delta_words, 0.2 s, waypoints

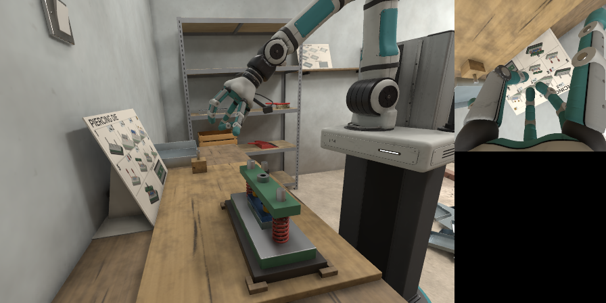R -35 73 610, -67 72 -14, -72 -69 -12, 20, tips 0 -18 144, 109 -35 133, 11 15 144, -11 15 144, -109 -35 133. Base. Camera 1112, -1 26 97, 100 6 0

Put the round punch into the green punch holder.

R left 28 down 5 away 59 tipaway 5 cw 2 tipright 4 open 8t500495503i504499496m503504502r497504502l496499496 B500500500
